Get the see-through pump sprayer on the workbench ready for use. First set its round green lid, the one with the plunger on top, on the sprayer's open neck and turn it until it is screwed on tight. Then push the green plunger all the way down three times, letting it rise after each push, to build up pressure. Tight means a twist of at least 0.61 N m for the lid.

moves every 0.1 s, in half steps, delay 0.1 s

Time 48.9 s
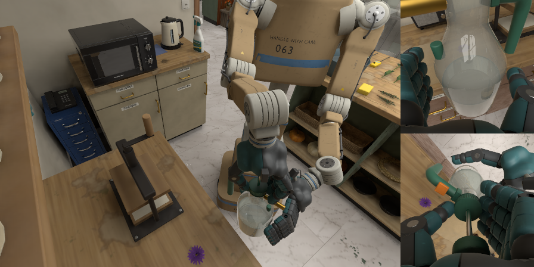C546 R545629330513599495599486491044t500464680i543533683m514533683r486533683l457533683e536589414 L552668329414538467469511594150t500590680i543414683m514414683r486414683l457414683e644634427

hold
L503494506
hold
L504494507
L510492507
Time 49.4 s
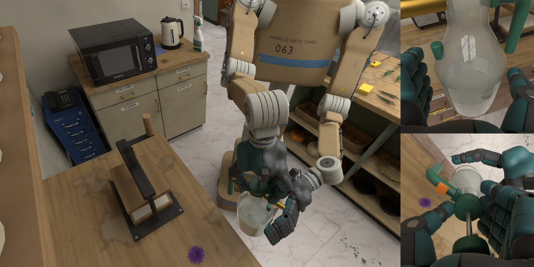C546 R545629330513599495599486491044t500464680i543533683m514533683r486533683l457533683e536589414 L553668329414538467469511594150t500590680i543413683m514413683r486413683l457413683e644634428

R501490507 L517488511
R497488509497502497500 L531482517
R487488510496504496500 L544476521
R469488517496510493500 L557470525
R454488524493514490500 L562470528
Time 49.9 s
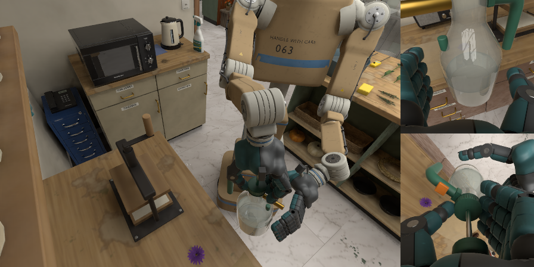C546 R543628331515599493598485490044t500464680i543533683m514533683r486533683l457533683e534590415 L559665331414539467469512594150t500590680i543414683m514414683r486414683l457414683e648638432

R434488533490520490500 L557472525
R421490543490524490500 L545474522
R417492553490526490500 L533482515
R420492559491528492500 L520488511
R424492566494526494500 L511492506
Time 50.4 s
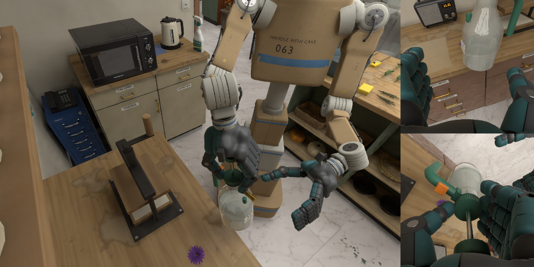C546 R525628340520596481593476472043t500464680i543533683m514533683r486533683l457533683e517603427 L573659337414539467469512594150t500590680i543414683m514414683r486414683l457414683e656643438

R433492571499524496500
R440492578500524497500
R445492581500524497500
R448490587503522497500
R451490589507522499500
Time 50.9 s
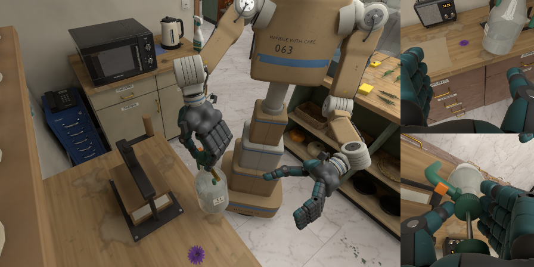C546 R506628359517595474583472451043t500464680i543533683m514533683r486533683l457533683e497611446 L574658337414538467469511594150t500590680i543414683m514414683r486414683l457414683e658643438

R451490589508522500500
R451490589511522500500 L503496503
R451490589514524500500
R448490587516524501500
R443490584516524501500
